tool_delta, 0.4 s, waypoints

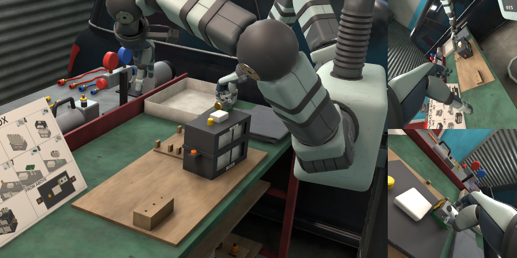R 140 650 1673, -3 100 0, -80 -2 60, 10, tips 13 27 103, 12 60 104, 6 38 53, -8 36 47. L -81 366 1038, 0 100 1, -12 1 -99, 81, tips 13 10 103, 18 -89 104, 3 -89 105, -11 -90 102. Camera 859, 2 41 91, 100 -6 0

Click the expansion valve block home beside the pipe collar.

R500498512501500500490t507539476i512451467m500500500r500500500 L499500500500500500500
